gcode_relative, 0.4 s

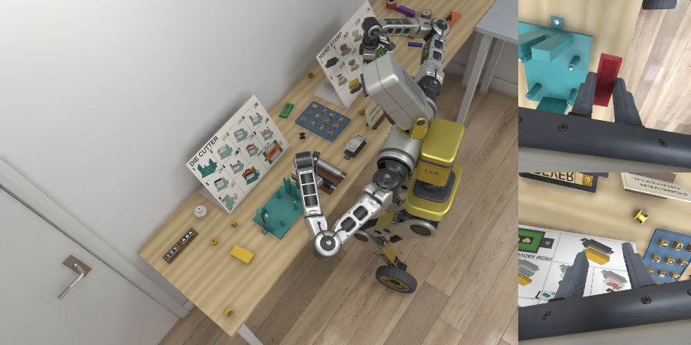R 311 -350 212, 0 0 -100, -20 98 0, 44. L 318 281 163, 0 1 -100, -97 26 0, 22. Base. Camera -120 963 1576, 39 -40 -83, -87 -45 -18

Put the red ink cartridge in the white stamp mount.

T2 G91 G1 X-10.8 Y-92.0 Z7.4 A0.0 B-0.1 C0.8 S17.9
